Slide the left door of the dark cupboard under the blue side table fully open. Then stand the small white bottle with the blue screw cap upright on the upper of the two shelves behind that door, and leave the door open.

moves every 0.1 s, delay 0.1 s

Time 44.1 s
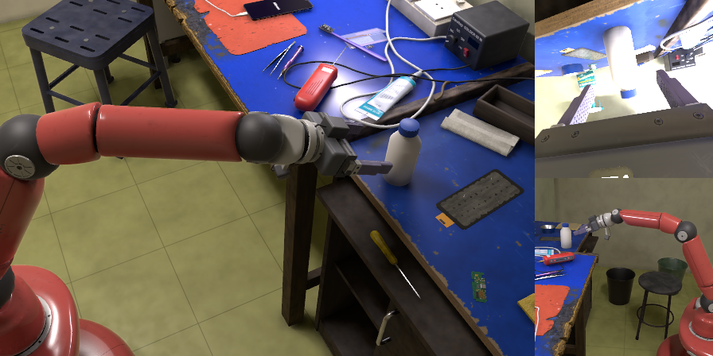C548 R545671425585542533463500593093e408650405

hold
R499500499
R499500498
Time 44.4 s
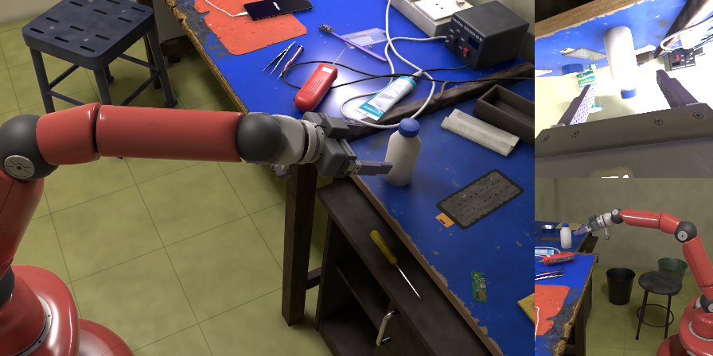C548 R545671425585542533463500593093e408650405

hold
hold
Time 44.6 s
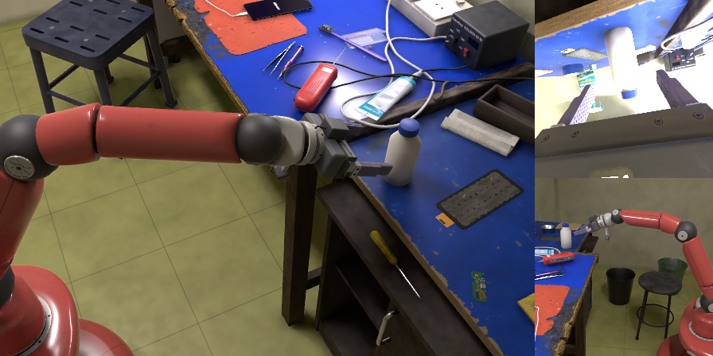C548 R545671425585542533463500593093e408650405

hold
R504501502500500500497
R509503504500500500495
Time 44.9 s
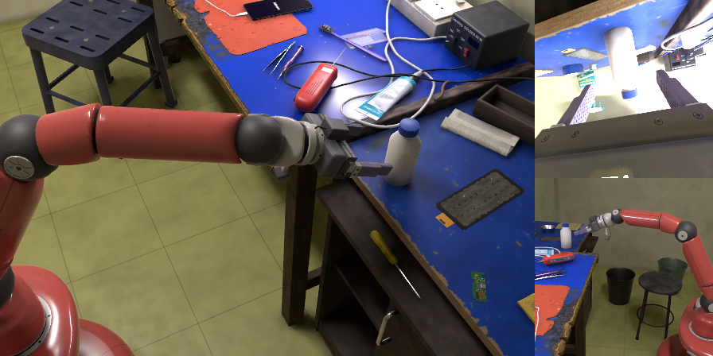C548 R545671425585542533463500593093e408650405

R517507507500500500495
R523509510500500499495
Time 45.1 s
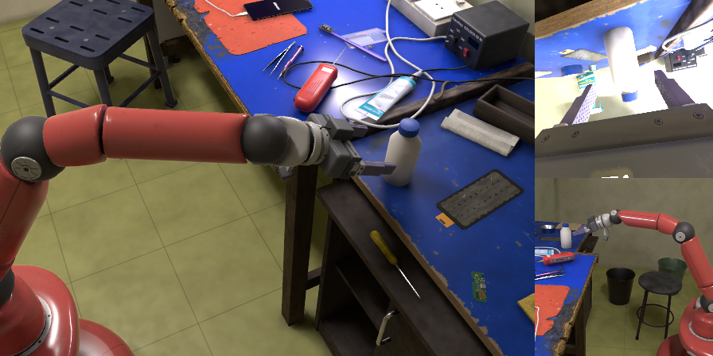C548 R549672426585542533463500593085e412652406

R528512511500500499495
R528511511500500500495
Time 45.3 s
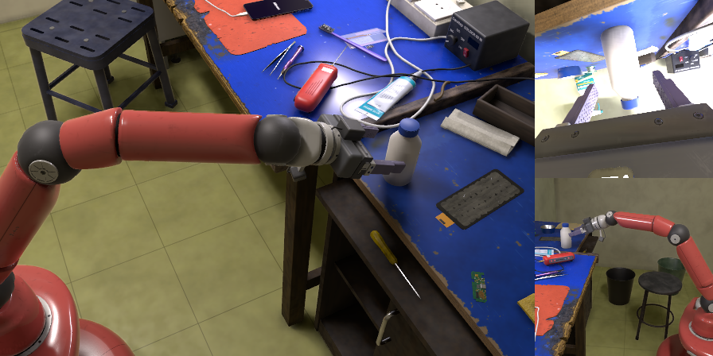C548 R553674428585542533463500593080e415654406

R525510510500500500495
R521508510500500499495
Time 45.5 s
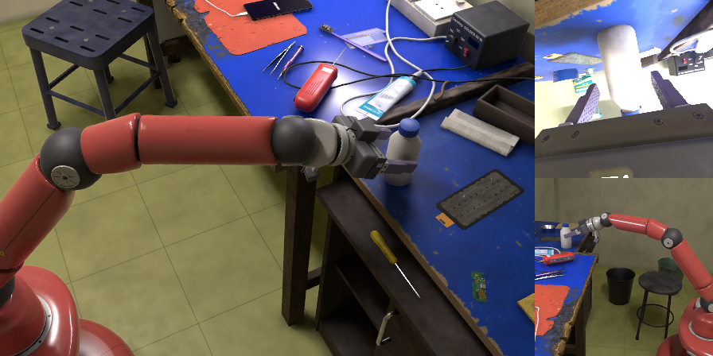C548 R559677430584542533463500593075e421659408

R515506507500500499495
R510503504500500500496
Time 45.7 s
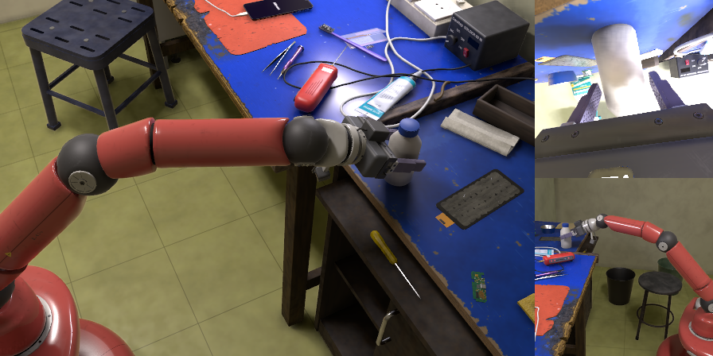C548 R564679432585542533463500593070e426664409

R505501502
hold
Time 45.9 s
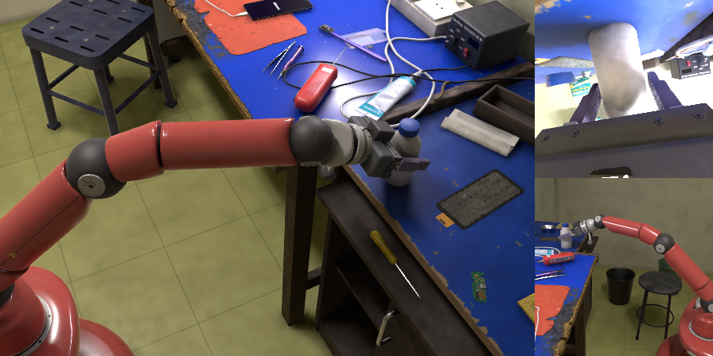C548 R566680433584542533463500593069e430668410

hold
R498499500500500499495
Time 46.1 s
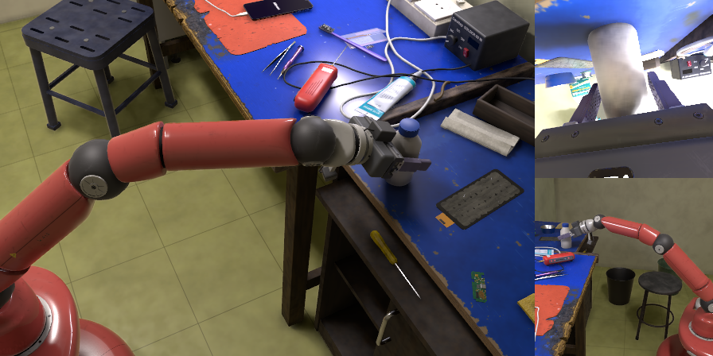C548 R566680433585542533463500593069e430668410

R499499500
R499498499501500500495
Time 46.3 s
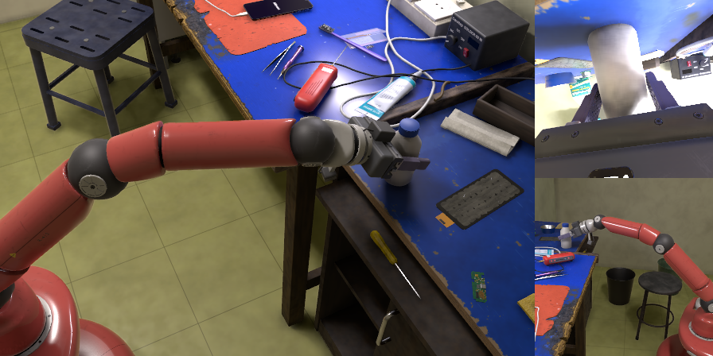C548 R566680433585541533463500593064e429667410

hold
R499499500500500500495
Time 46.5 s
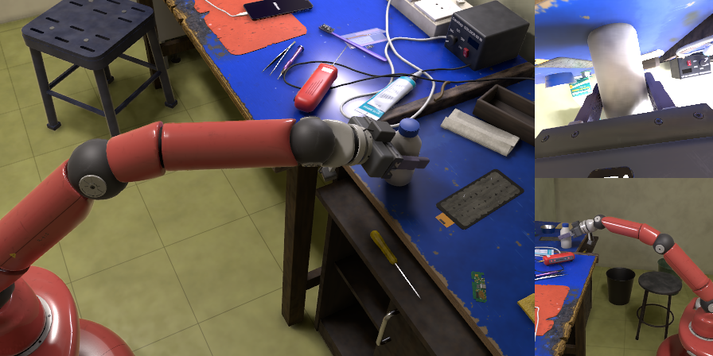C548 R566680433585541534463500593059e430667410

hold
R499499500500500500495
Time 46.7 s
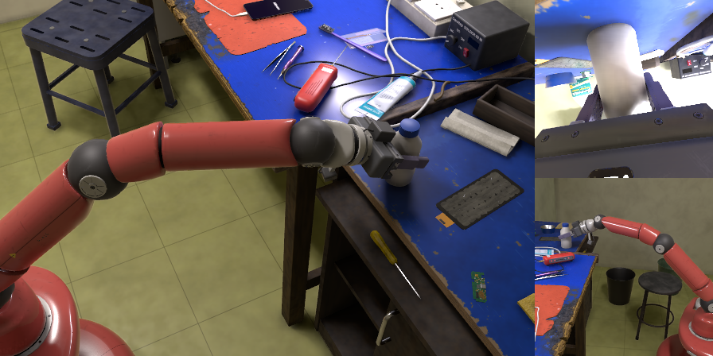C548 R566680433585541534463500593056e430667410

hold
hold
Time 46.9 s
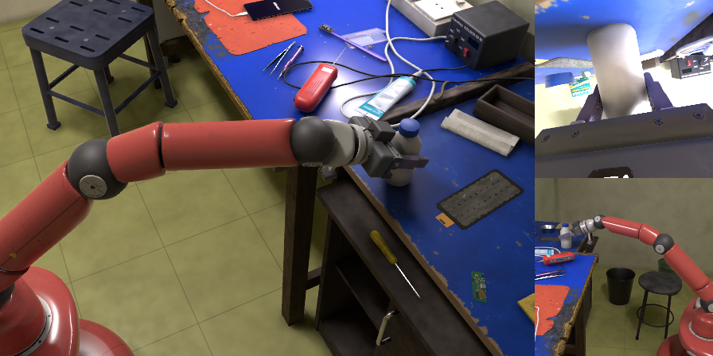C548 R566680433585541534463500593055e430667410

R499495500
R499491500
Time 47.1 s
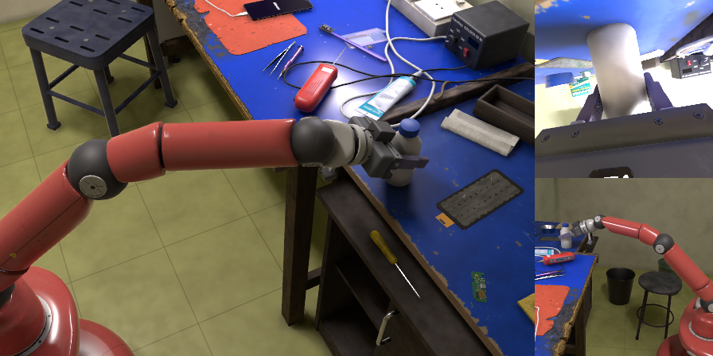C548 R566680433585542534463500593055e430668410

R495485498
R492482497
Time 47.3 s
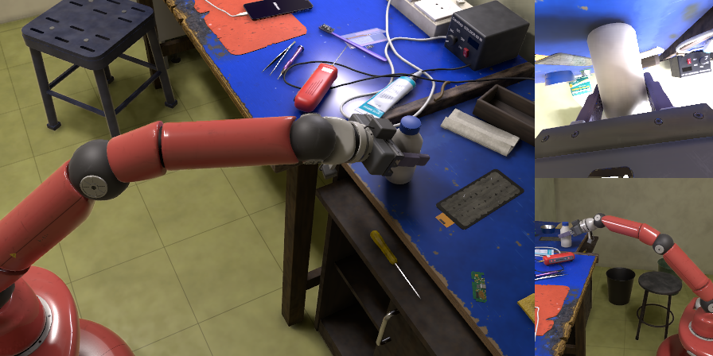C548 R565677433584542534463500593055e430668410

R491483497
R492489498
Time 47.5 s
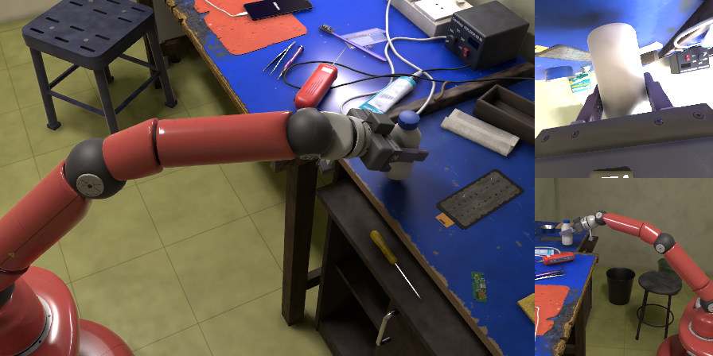C548 R564674432585541534463500593055e429667409

hold
hold
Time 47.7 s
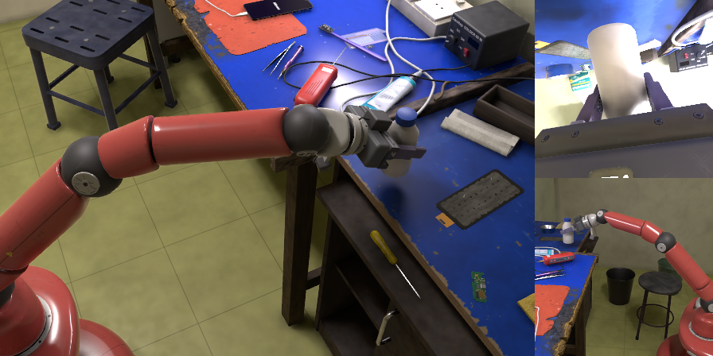C548 R563672432585542534463500593055e428665409

R499499499
hold
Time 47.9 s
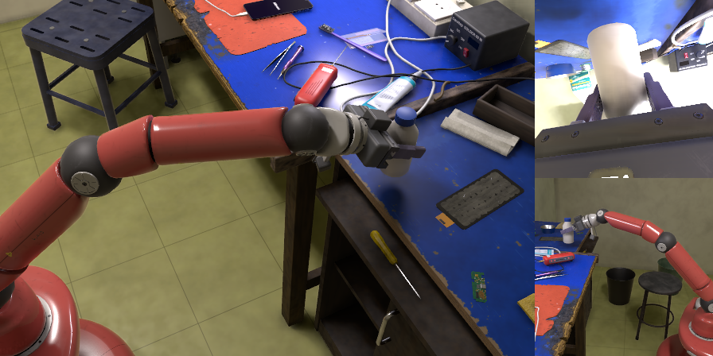C548 R563672432585542534463500593055e427665409

hold
R499499500
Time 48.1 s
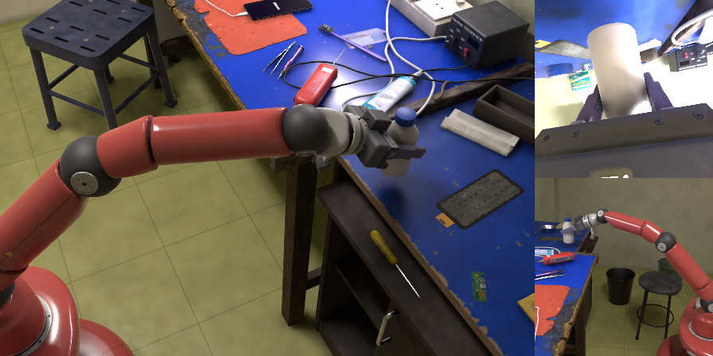C548 R563672432585542534463500593055e427665409

R496499499
R491499496
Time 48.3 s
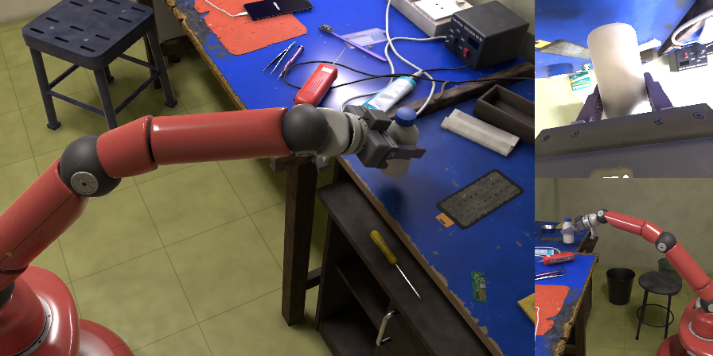C548 R563672432585542534463500593055e427665409

R481497490500499500500
R470498483500498500500
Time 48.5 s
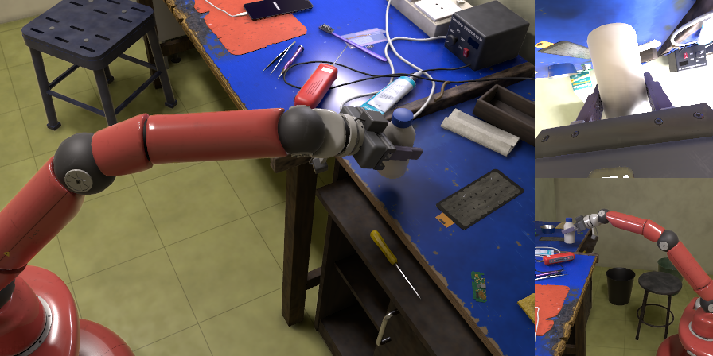C548 R559672430584541534463500593055e423661408

R461497478500498500500
R454498476500497500500
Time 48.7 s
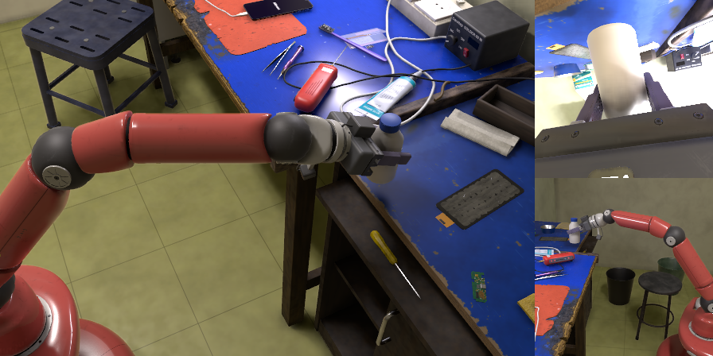C548 R551672425584541535461500592055e415654404

R452502475500497500500
R452508474500496501500
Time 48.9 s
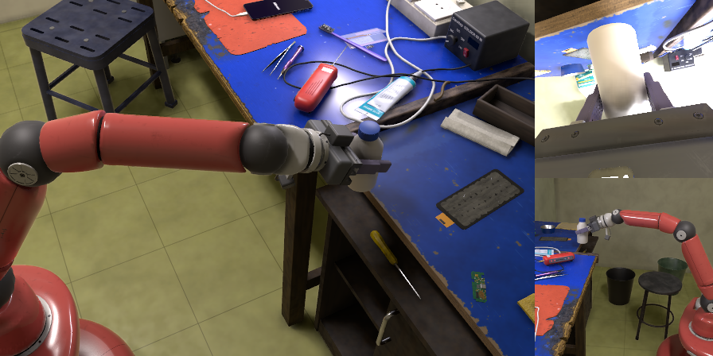C548 R541672420584540537460500591055e405648400

R458519477500496501500
R465531480
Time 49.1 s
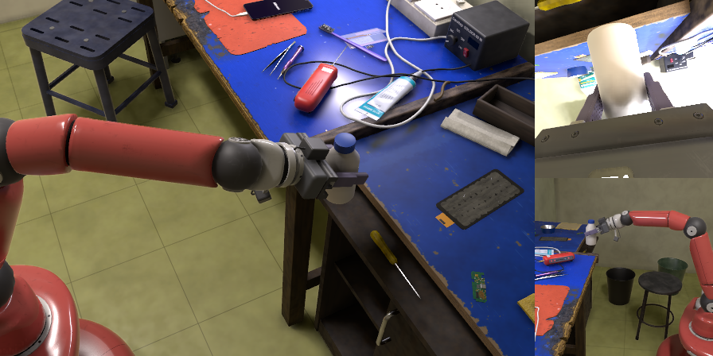C548 R534674416583541539458500591055e400646398

R475542486
R485549491
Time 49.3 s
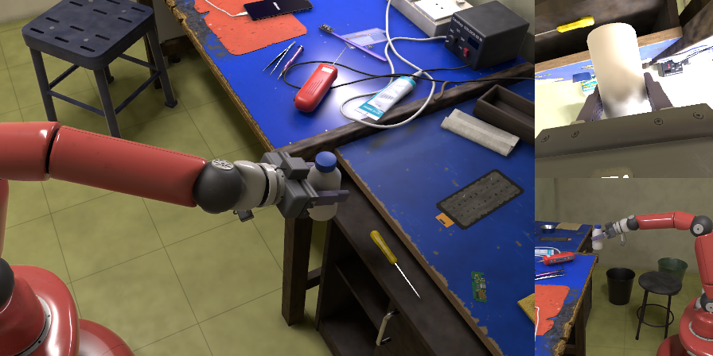C548 R526684411582541540456499590055e393643395

R494554495499499500500
R498554498
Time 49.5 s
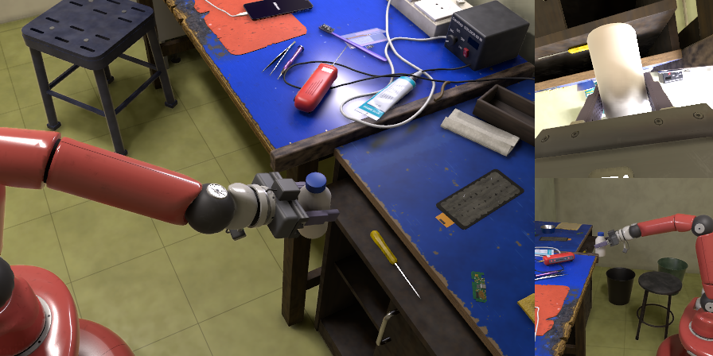C548 R525695410582541540456500590055e394643394

R500554499
R500554499
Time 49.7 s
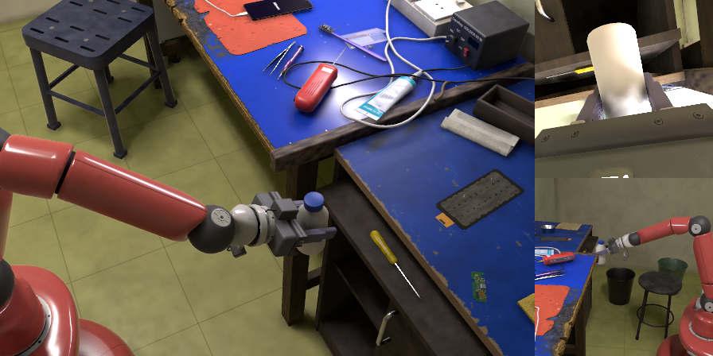C548 R525707410582541540456500590055e398645393

R500554499
R500553499
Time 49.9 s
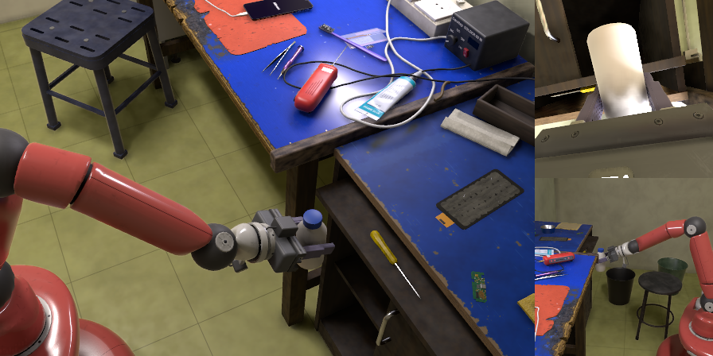C548 R525716410582541540456500590055e401646393

R503553501e531518499
R508552504500500500500e535522500
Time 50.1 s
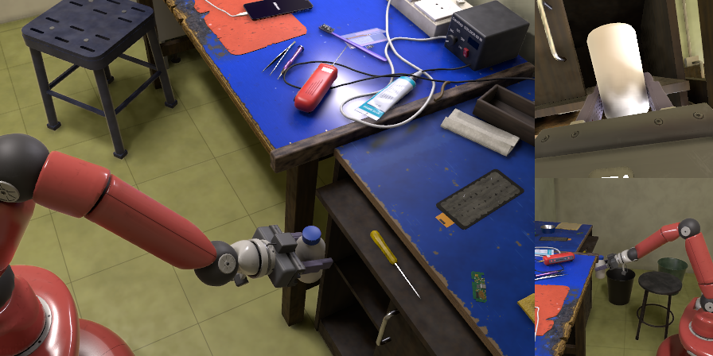C548 R526730410582541540456500590055e410651393

R515550506e538526503
R521546510e539529506
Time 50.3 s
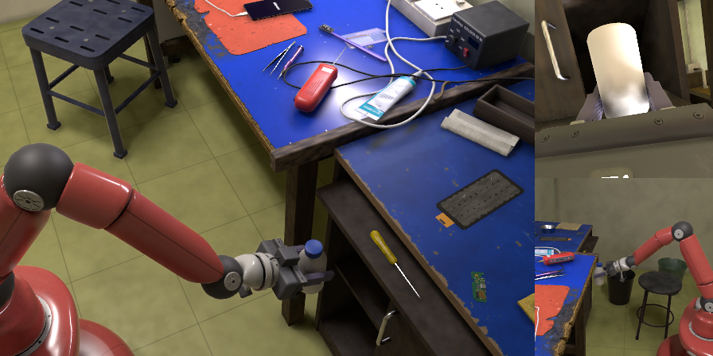C548 R528739410582541540456500590055e414653393

R528542514e539533507
R534536517e537535509
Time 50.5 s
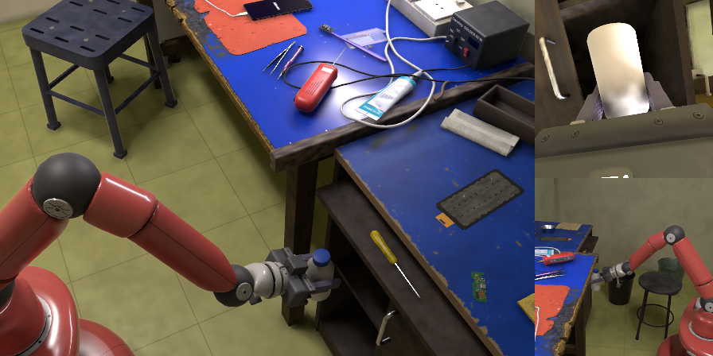C548 R533749413582541540456500590055e423659394

R539529520e533536510
R542523521e531537509
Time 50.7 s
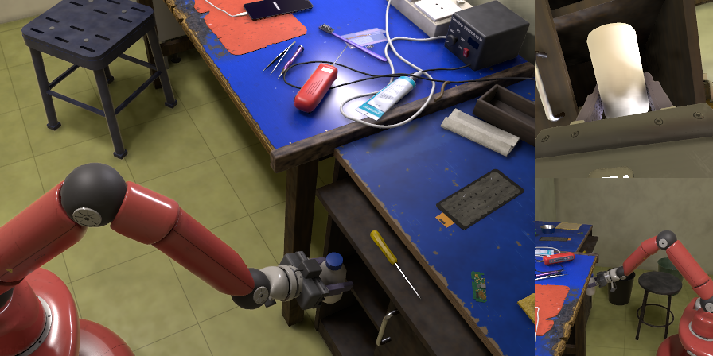C548 R541756416582541540456500590055e431667396

R544521523e529539509
R544519523e527541508
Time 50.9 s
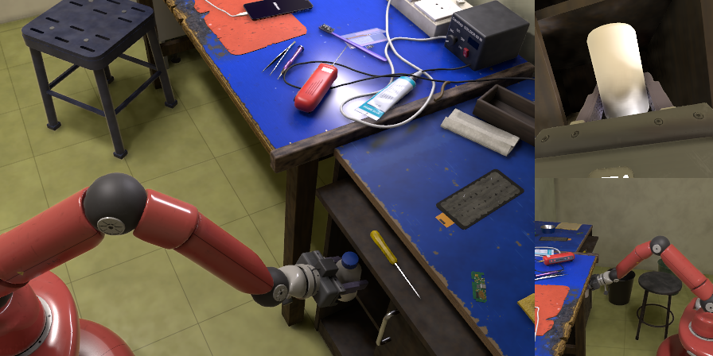C548 R550761421582541540456500590055e437675398

R543518522e525544507
R542517522e524547506
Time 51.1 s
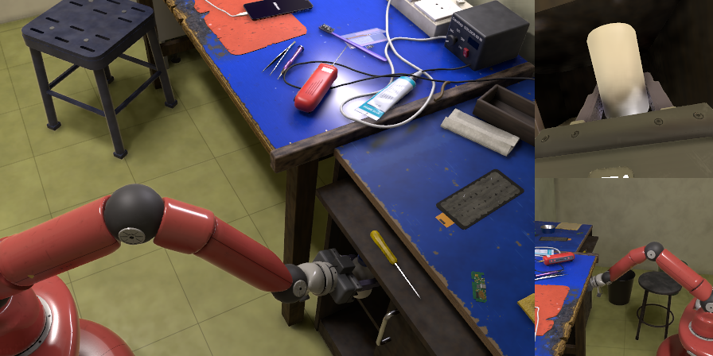C548 R559766426582541540456500590055e443683399

R536516518e519544504
R526513513
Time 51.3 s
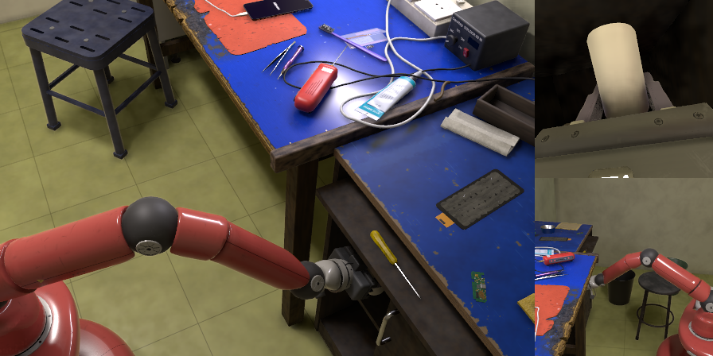C548 R570771431581542541456500590055e450697401

R515511507
R508510504
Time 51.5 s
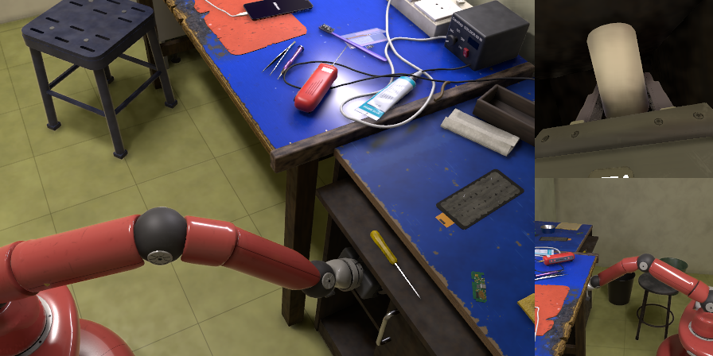C548 R573774432582541540456500590055e451701401

R503510502
R501509500
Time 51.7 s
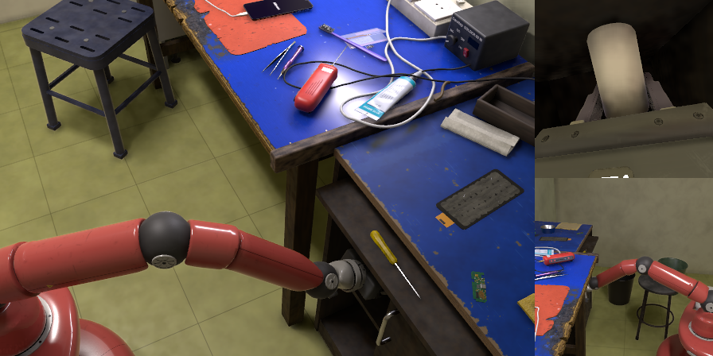C548 R574776433582541540456500590055e452705402

R500506500
hold
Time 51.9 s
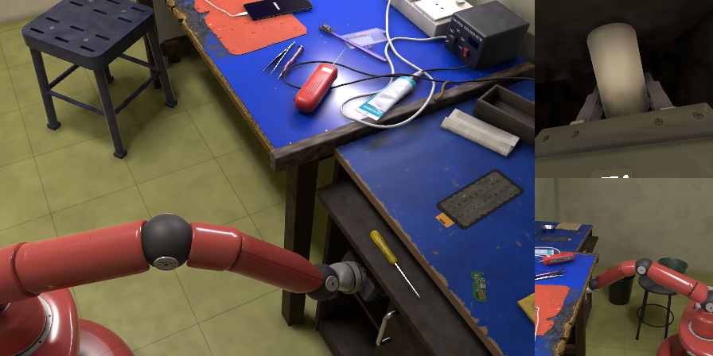C548 R575778433582541540456500590055e453707402

hold
R499501500500500500527
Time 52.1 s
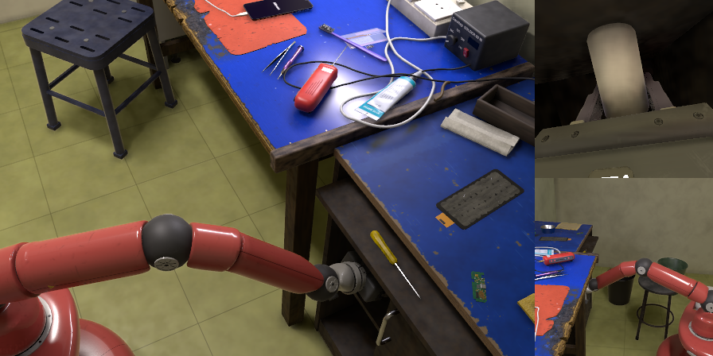C548 R575778433582541540456500590055e453707402

hold
hold
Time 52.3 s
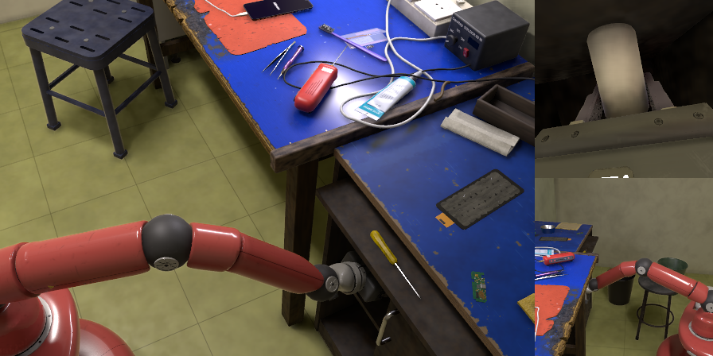C548 R574779433582541540456500590064e453707402

hold
hold
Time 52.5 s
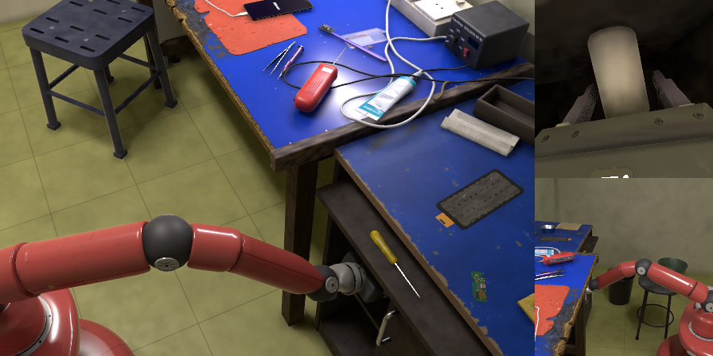C548 R574779433582541540456500590082e453708402

hold
R497498499
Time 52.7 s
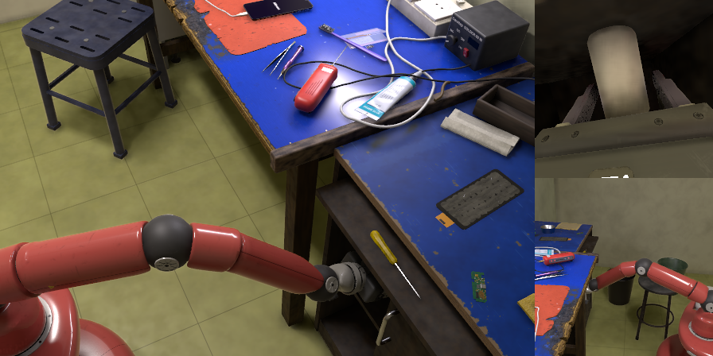C548 R574779433582541540456500590082e453708402

R492496496
R485492493
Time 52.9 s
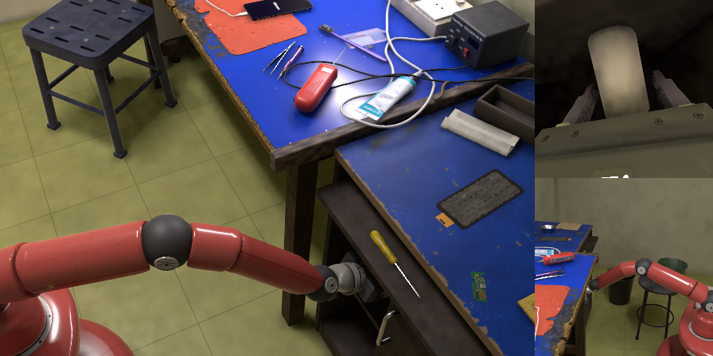C548 R573778433582541540456500590082e453706402

R478487489
R471485486e488467495
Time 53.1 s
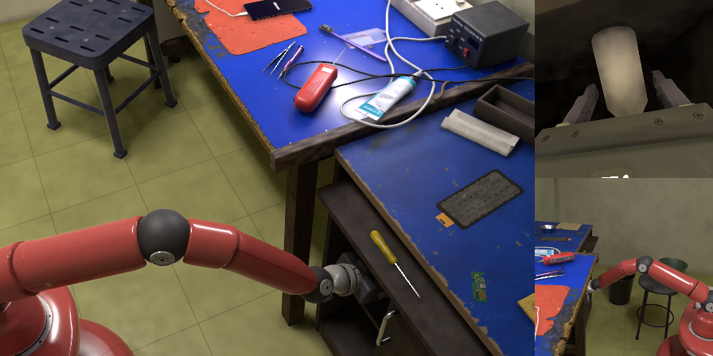C548 R570777431582541540456500590082e452703402

R467484484e486465493
R463484482e483464493
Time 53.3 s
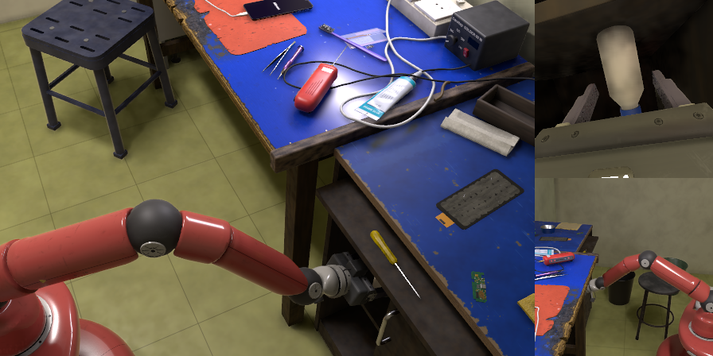C548 R564774428582541540456500590082e449696401

R459483480e481463494
R457483479e479464493
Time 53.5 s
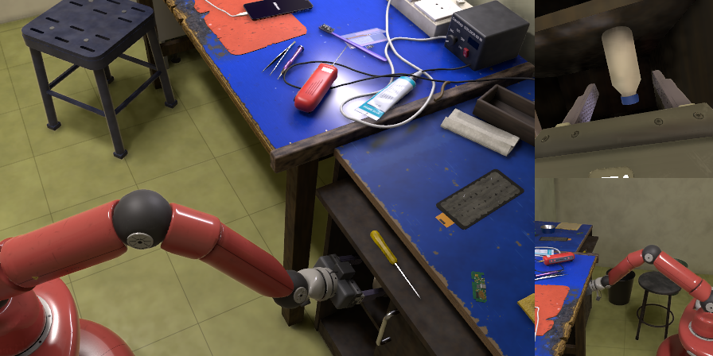C548 R553769423582541540456500590082e443684399

R456482478e477466491
R458483480e477470491
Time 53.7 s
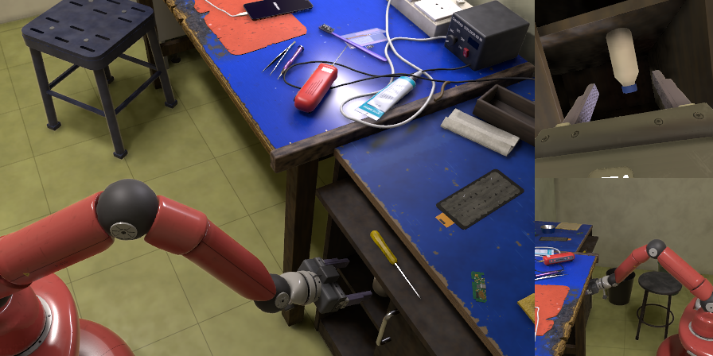C548 R544766418582541540456500590082e438676398

R462484482e479474491
R470488486
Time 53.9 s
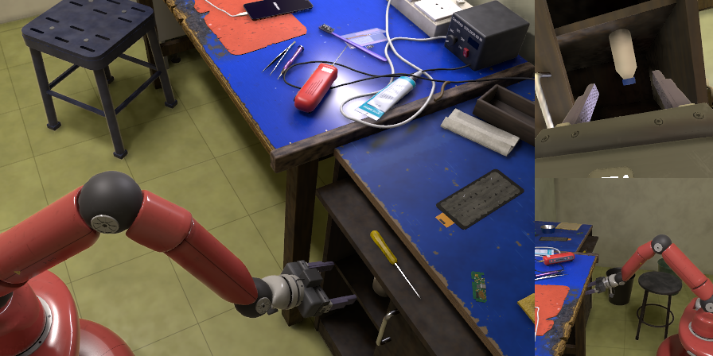C548 R536762414582541540456500590082e433670396

R480492490
R489496495
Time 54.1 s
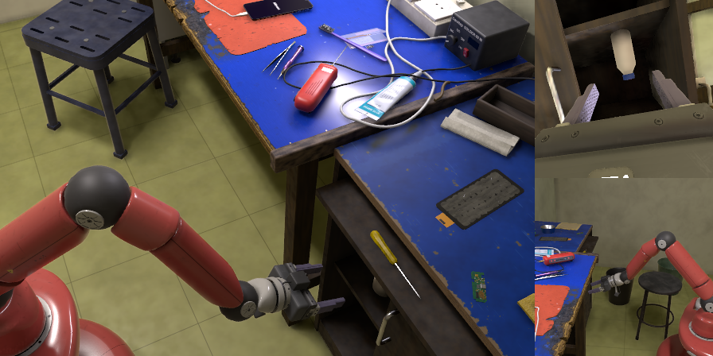C548 R532761412582541540456500590082e432668396

hold
hold
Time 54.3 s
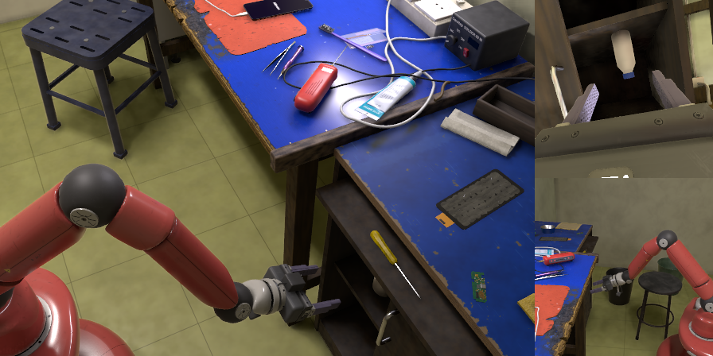C548 R530760411582541540456500590082e430667395

hold
hold
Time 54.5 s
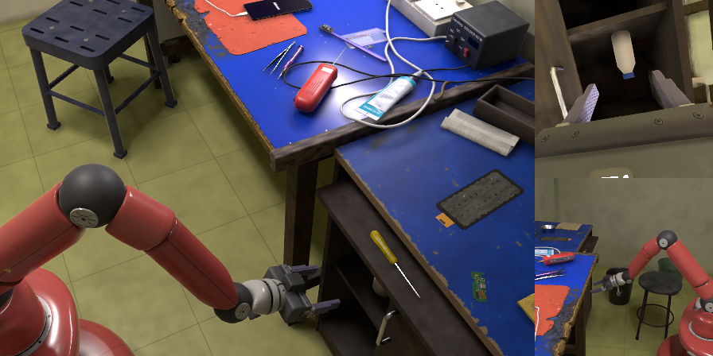C548 R530760411582541540456500590082e430667395

hold
R500499501
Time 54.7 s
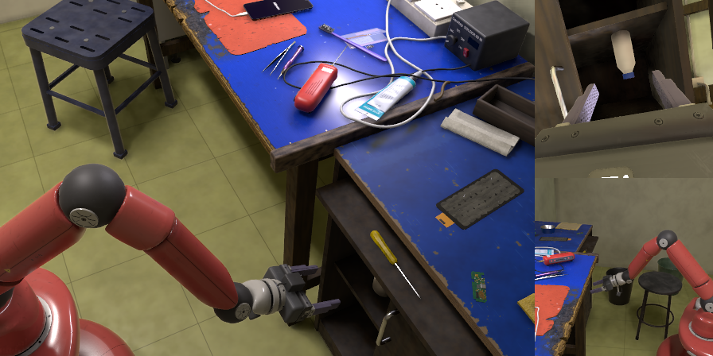C548 R530760411582541540456500590082e430667395

hold
hold
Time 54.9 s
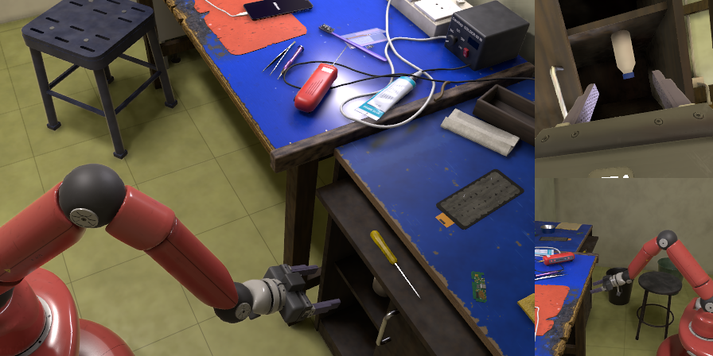C548 R531760412582541540456500590082e430667395

hold
hold
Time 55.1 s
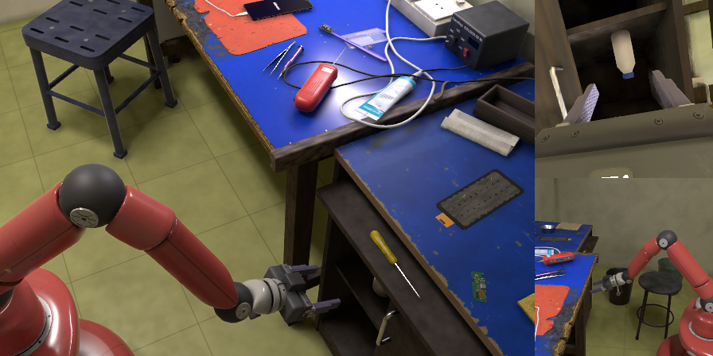C548 R531760412582541540456500590082e430667395

done
